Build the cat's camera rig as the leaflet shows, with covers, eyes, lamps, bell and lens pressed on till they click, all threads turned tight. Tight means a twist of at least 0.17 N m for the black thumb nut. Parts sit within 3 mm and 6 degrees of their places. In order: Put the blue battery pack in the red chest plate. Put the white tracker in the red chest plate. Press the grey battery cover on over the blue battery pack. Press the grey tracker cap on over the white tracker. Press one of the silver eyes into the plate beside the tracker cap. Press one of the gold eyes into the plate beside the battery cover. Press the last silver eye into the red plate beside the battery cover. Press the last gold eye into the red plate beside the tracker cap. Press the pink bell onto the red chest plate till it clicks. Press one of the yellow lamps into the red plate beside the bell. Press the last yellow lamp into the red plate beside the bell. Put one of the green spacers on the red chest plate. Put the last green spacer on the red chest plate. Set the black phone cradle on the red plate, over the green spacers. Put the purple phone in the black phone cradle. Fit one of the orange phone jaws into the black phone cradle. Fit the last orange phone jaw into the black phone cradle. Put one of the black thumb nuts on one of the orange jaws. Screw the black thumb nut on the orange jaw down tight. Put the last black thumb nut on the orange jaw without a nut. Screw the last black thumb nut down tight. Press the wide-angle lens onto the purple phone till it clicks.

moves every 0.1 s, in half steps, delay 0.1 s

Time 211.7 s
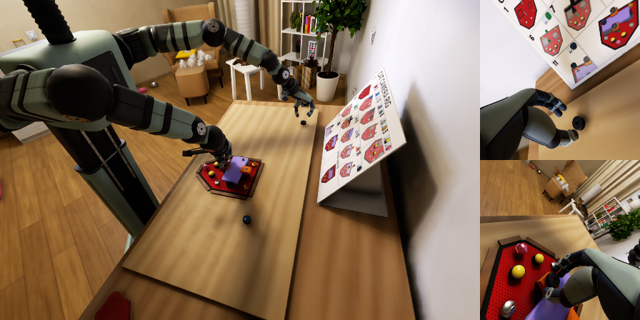C541 R472628395500600499502501600026t513520605i520558606m505561605r492533555e432532340 L555628465500600499400500497034t512484605i520437605m506438606r492466555e470544480

R496500499500422500500i500497499m500499499
R496498499499468502500t500509497i499493498m500497498r500501498
R496498499500522500500t501516494i499490497m500494497r500500497
R494498498500566500500t500517494
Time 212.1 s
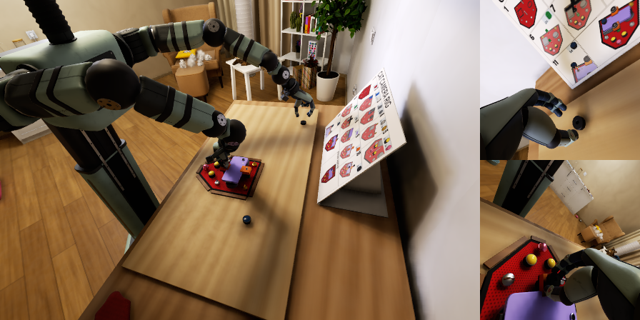C541 R472629395500600499450501587020t514523605i520555605m505557605r492534555e436535353 L555629465500600499400500497034t512484605i520437605m506438606r492466555e470544480

R496498499500594500500t501516495i498491497m500494498r500500498
R496496500500608500500t502513497i498492498m500495499r500500498e471496420
R497496501500612500500t503514496m499494499r500500498
R497496501501612498500t504515495i499491497m499493498r500500498
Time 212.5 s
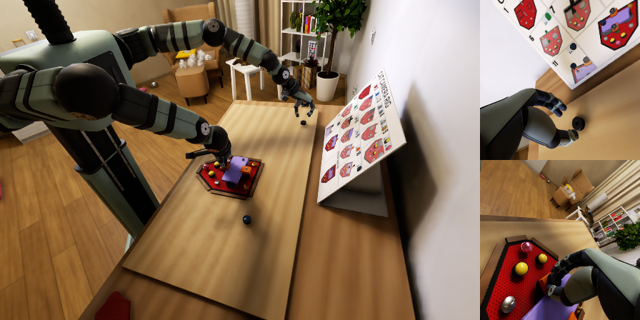C541 R472629395499600499512501599017t511525604i520554605m506556604r492534552e431532338 L555628465500600499400500497034t512484605i520437605m506438606r492466555e470544480

R498496499501612498500t504514496i499492498m500494498r500500498
R498498499500606500500t503510497i499494498m500496498r500500498
R497498501500598500500t503508498i499495499m500497499r500500498e517508533
R497498501500594500500t502506499i499496499m500499500r500501498
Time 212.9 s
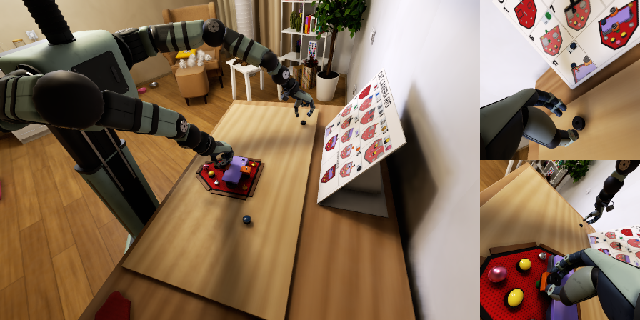C541 R471629395499600500582501558017t512525604i521554605m505555604r492534550e429532334 L555628465500600499400500497034t512484605i520437605m506438606r492466555e470544480

R498498499500592500500t502505499
R498498499498590499500i499496499
R497498501498582499500t502504499i499497499r500501500
R497498501498570499500t502503499m500499499r500501501
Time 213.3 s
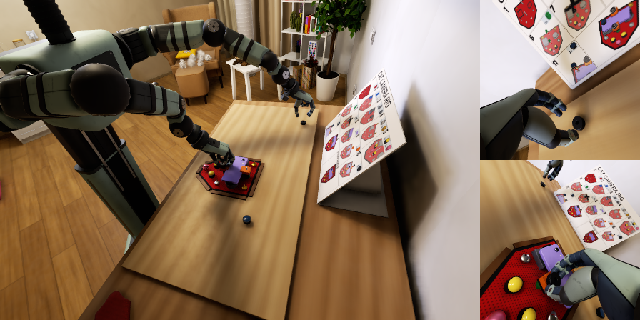C541 R471629395499600501600501492018t512524604i520554606m505556605r492535548e435535349 L555628465500600499400500497034t512484605i520437605m506438606r492466555e470544480

R498498499498546499500r500500502
Rt502504499m500498499
Rt502507498i499496499m500497499
Rt502509498m500496499r500501499
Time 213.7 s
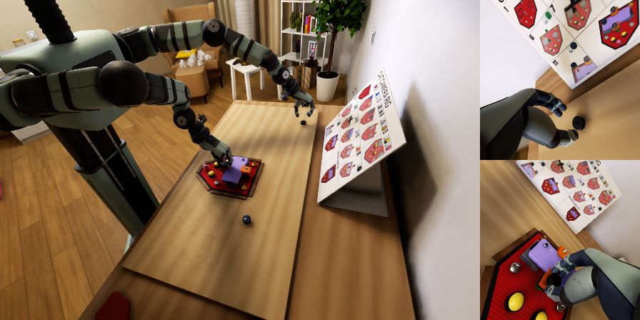C541 R472628396500600501591500458019t513524604i520554605m505556604r492535549e437538360 L555629465500600499400500497034t512484605i520437605m506438606r492466555e470544480

Rt502508498
R496498499500482500500t501503499i500498499m500499499r500500499
R495496496500456500500t500499500i501500500m500501500r500499501
R495494496500432500500i500501500
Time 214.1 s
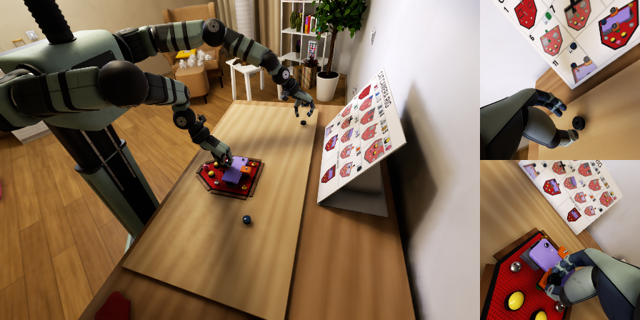C541 R472629395500600501593500463018t514524604i520554605m505556604r492536548e437537359 L555628465500600499400500497034t512484605i520437605m506438606r492466555e470544480

R496496499500418500500t499498500m500501500
R496496499500412500500i499501500m500502500
R498496499502408501500t499498500i500501500m500503500
R497496501503404499500t499497500i500502499m500503500
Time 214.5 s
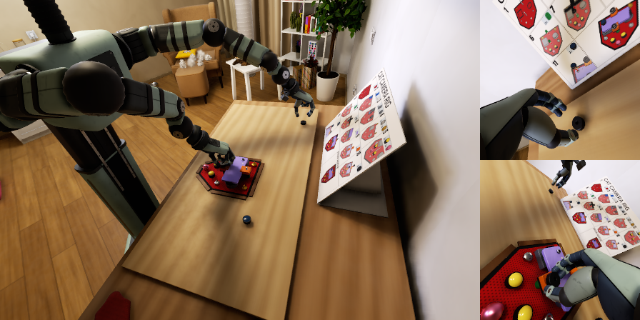C541 R471628395499600500598501520022t514522604i520557606m505557604r492535550e432532342 L555628465500600499400500497034t512484605i520437605m506438606r492466555e470544480

R498498499503396499500i500502499
R500498500503388499500i500503500r500500501e494506487
R500498500503384499500t500498500r500499503
R498500499500384500500t500500501i500500501m500501501r500499506
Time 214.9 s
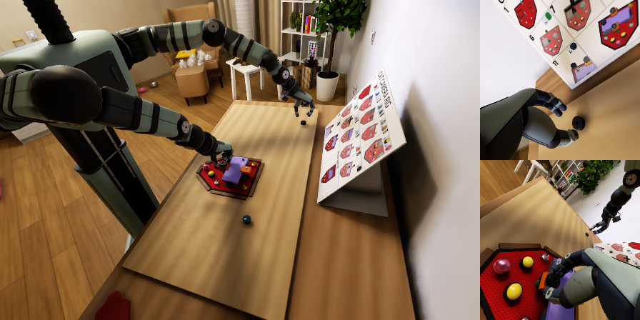C541 R472628395500600500556501583028t513520604i520559605m505560604r492535550e429530334 L555628465500600499400500497034t512484605i520437605m506438606r492466555e470544480

R498500499500384500500t500504500i500496500m500497501
R498504499500386500500t500505500i500494500m500496501
R496502499500400500500m500495500
R496498499499424502500t500505499i499496499m500498499
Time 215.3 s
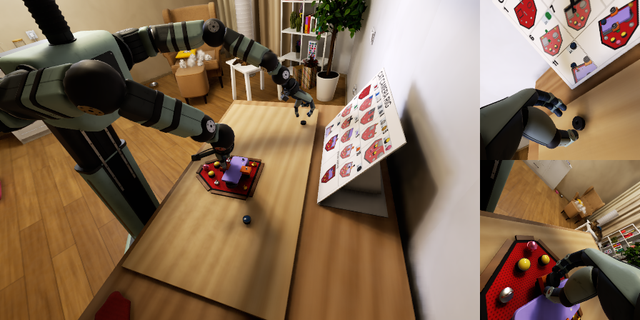C541 R472629395500600499472501596023t513522604i520557606m505558605r492534555e434533347 L555628465500600499400500497034t512484605i520437605m506438606r492466555e470544480

R494498498499472502500t501514496i499492497m500495497r500500498
R494498498500528500500t501515495m500494497
R496498499500572500500t500516495i499492498m500494498r500500497
R496498499500600500500t501516495m499494498e473484412
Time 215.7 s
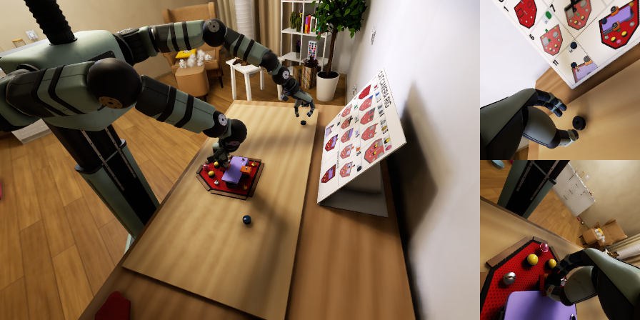C541 R472629395500600499451501587017t513525604i520554605m506555604r492534554e435534353 L555629465500600499400500497034t512484605i520437605m506438606r492466555e470544480

R496496500501612498500t502516495i498492498m499493498r500500498
R497496501501614498500t503517494i498491497m499492497r500500498
R497496501500616500500m500491497r500500498
R498496499500616500500m500492497r500500498e490506477
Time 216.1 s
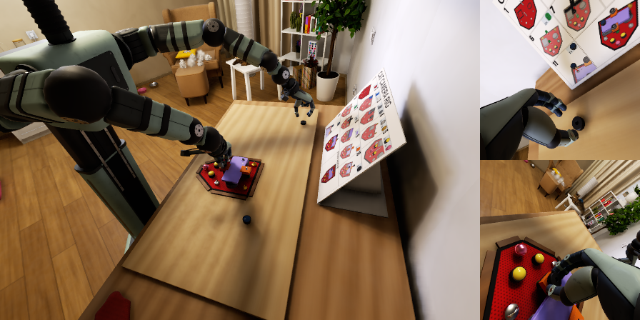C541 R471629395499600499529501596017t512525604i520554605m505556604r492534552e430531336 L555628465500600499400500497034t512484605i520437605m506438606r492466555e470544480

R498496499500610500500t503515496i499492498r500500498
R498498499501602498500t503514496m500493498r500500498
R497498501501596498500t503513496i499493498m500494498r500501498
R497498501500592500500t502510497i499494498m500495498
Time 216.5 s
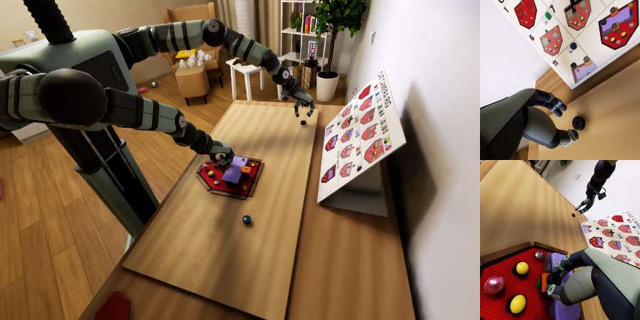C541 R471629395499600501591501542017t512525604i520554605m505556605r492534549e430532336 L555628465500600499400500497034t512484605i520437605m506438606r492466555e470544480

R498498499498588499500t502506498i500496499m500497499
R498498499498582499500t502505499r500501499
R498498499497570501500i500496499
R498496499497528501500t501503500i499499500m500499500
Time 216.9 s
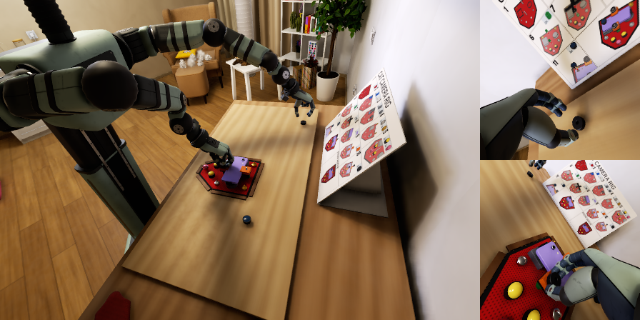C541 R471629395500600502598501478018t512525604i520555605m506556605r492535548e436535354 L555629465500600499400500497034t512484605i520437605m506438606r492466555e470544480

R496494499498474499500t500501500i499500500m499500500r500499501
R497496497500438500500t500500499i499501500m500501500
R497496497500420500500t500500499
R497496497500412500500t499499500i500501500m500501500
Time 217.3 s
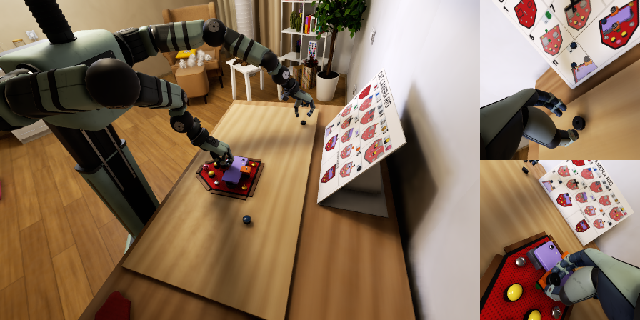C541 R471628395499600501599501487020t513523604i520556606m505557605r492535548e435534351 L555628465500600499400500497034t512484605i520437605m506438606r492466555e470544480

R498498499500406500500t499498500i500502500m500502500
R497498501501402498500t499496500i500503499m500504500
R499498502503396499500t500497500
R500500500502388501500t500497500m500501500r500500502
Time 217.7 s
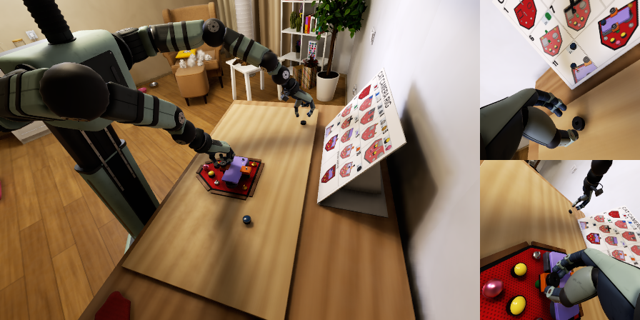C541 R471628395499600500585501553025t512521604i520559606m505559605r492535548e429530336 L555628465500600499400500497034t512484605i520437605m506438606r492466555e470544480

R499500497500384500500i500501500r500499504e507508514
R499500497501382498500t500500501r500499507
R499502497502384501500t500504500i500497500m500497500
R498502499500386500500t500505500i500496500m500495500
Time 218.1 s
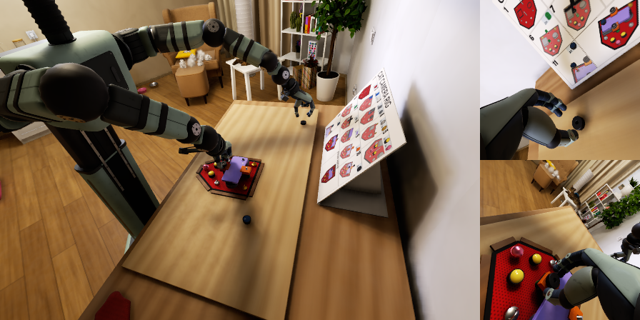C541 R472628395500600499515501599029t512519604i520561605m505560605r492534552e431531338 L555628465500600499400500497034t512484605i520437605m506438606r492466555e470544480

R497502501500400500500
R496500500499422502500i500496500m500497500
R494498498499472502500t501506499i500498500m500498499
R496498499500528500500t502518494i499493498m500493497r500500498
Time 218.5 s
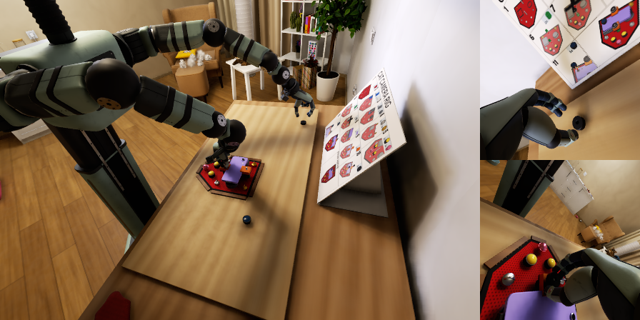C541 R472629395500600499444501583021t513523604i520557605m505556605r492533555e436535355 L555629465500600499400500497034t512484605i520437605m506438606r492466555e470544480

R495498496500572500500t503529488i499488496m499488495
R494498498501600498500t502522491i499491497m499490496r500500497e474484412
R496496500501614498500t501516495i499493498m500491497
R496496500500616500500t502517495i499492498r500500498
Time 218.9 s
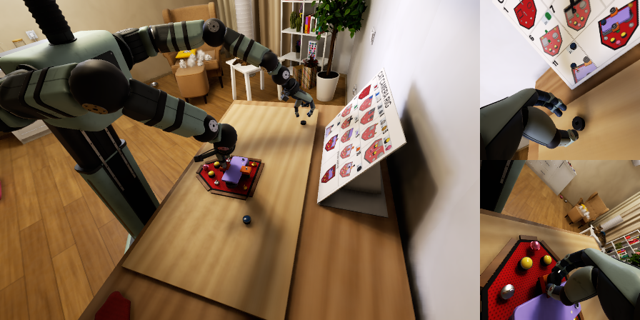C541 R472629395500600499486501599016t513526604i520555605m505555605r492534553e433532344 L555628465500600499400500497034t512484605i520437605m506438606r492466555e470544480

R497496501502614501500m500490496r500500498
R497496501502614501500t502516495i499494498m499492497r500500498e491504479
R497496501500610500500t502512496i499496499m499494498r500500498
R497498501500602500500t502508497i499498499m500495498r500500498
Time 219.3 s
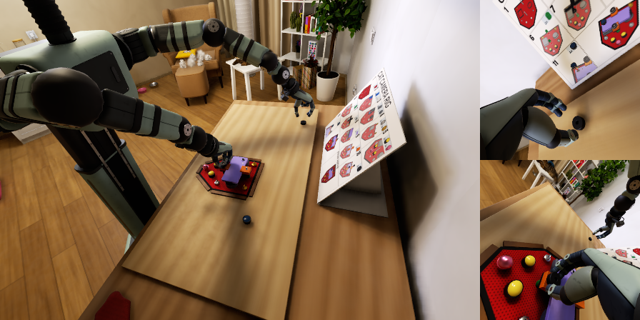C541 R471629395499600500567501574017t512525604i520555605m505555605r492534551e428531333 L555628465500600499400500497034t512484605i520437605m506438606r492466555e470544480

R497498501500596500500t502506499m500496499r500500498e525510555
R497498501498592499500m500495498r500501498
R497498501498590499500t502510498i499495499m500493498
R498498499498582499500t502512496m500493497
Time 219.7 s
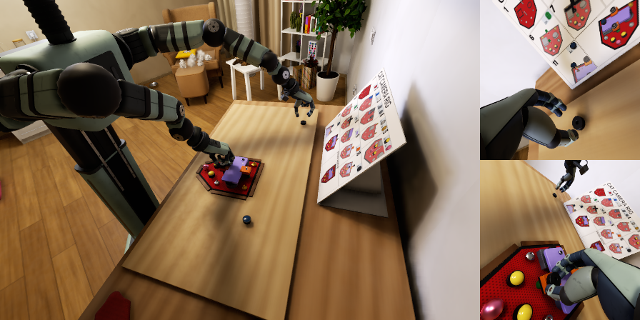C541 R471629395499600501600501509018t512525604i520556605m505556605r492534548e433533344 L555628465500600499400500497034t512484605i520437605m506438606r492466555e470544480

R498498499498570499500t502510497m500494498r500501499
R496496499498528499500t501505499i500498500m500497499r500501500
R496494499498474499500t500499500i500501500m500501500r500499500
R497496497500436500500r500499501
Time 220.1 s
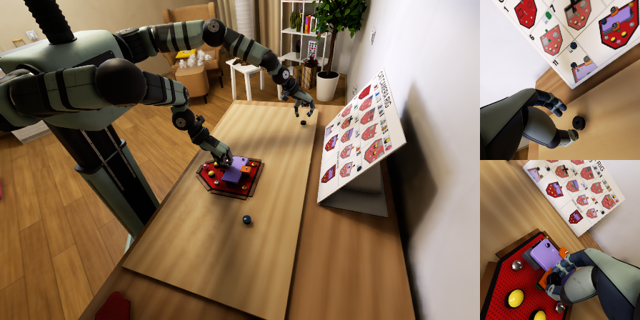C541 R471628395500600501594500465018t512525604i520555605m505556605r492535547e436536358 L555629465500600499400500497034t512484605i520437605m506438606r492466555e470544480

R497496497500420500500t500499500i500501500m500501500
R497496497500412500500i500501500m500501500
R497498501500406500500t500498500i500502500m500502500
R497498503500404500500t500496500i500504499m500504500
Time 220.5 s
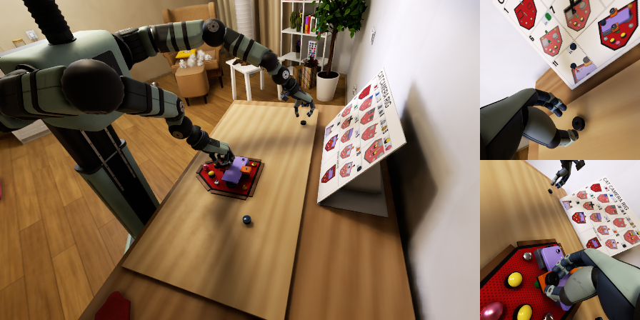C541 R471628395499600500598501519022t513523605i520558605m505557605r492534548e432531342 L555628465500600499400500497034t512484605i520437605m506438606r492466555e470544480

R497498501502396501500m500504500
R498498499503388499500t500496500i500502500m500502500r500500502
R501498498503384499500t500498500r500500504
R501500498500384500500i500499501r500499505
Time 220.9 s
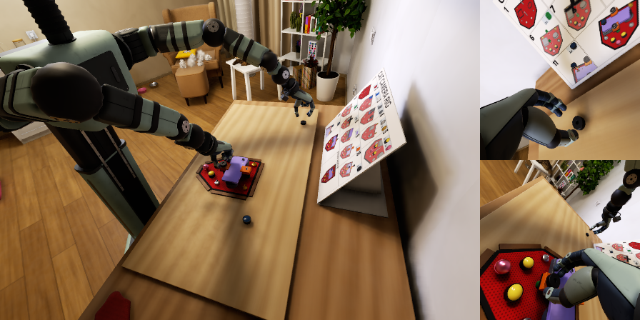C541 R471628395499600500556501583029t513519605i520561605m505561605r492534549e429529335 L555628465500600499400500497034t512484605i520437605m506438606r492466555e470544480

R499502497500384500500r500500505
R496502499500384500500
R496502500500400500500
R496500500499424502500
